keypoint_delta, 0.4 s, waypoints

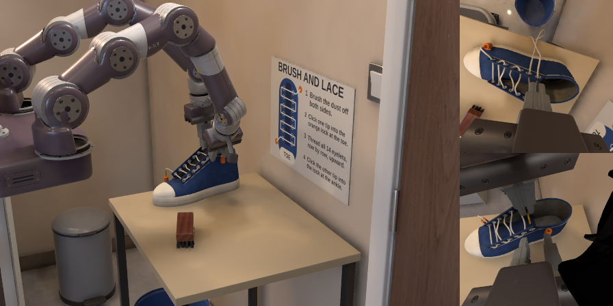R -40 642 1734, -17 75 64, 90 -15 41, 26. L -77 631 1794, 6 100 5, 86 -7 50, 2. Base. Camera 782, 0 35 94, 100 1 0

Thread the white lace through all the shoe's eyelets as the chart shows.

R500500500 L501510500496501497504500502 B500500500
